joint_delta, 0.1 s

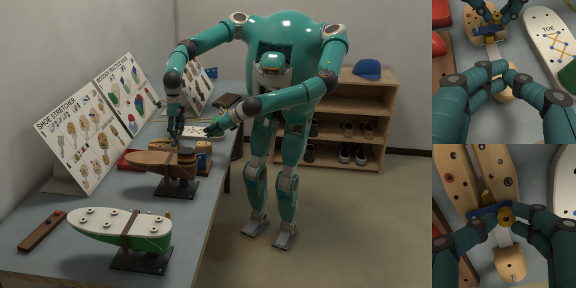R joints 78 36 -66 53 81 -86 -159, 590 -206 68, -3 -1 -100, -98 -17 3, 14, tips 0 -15 145, 12 16 147, -12 15 146. L joints 75 31 -71 62 -56 47 -155, 563 -62 103, 4 -79 -61, -100 -6 0, 0, tips 0 7 145, 12 -3 146, -12 -3 146. Torso joints 488. Base. Camera 1766 738 834, -74 -47 -48, -53 85 0

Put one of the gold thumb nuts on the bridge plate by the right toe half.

R498498499497498504499486t500503499i500496499m500498499 Lt500497499i500502499m500502500 B500500500
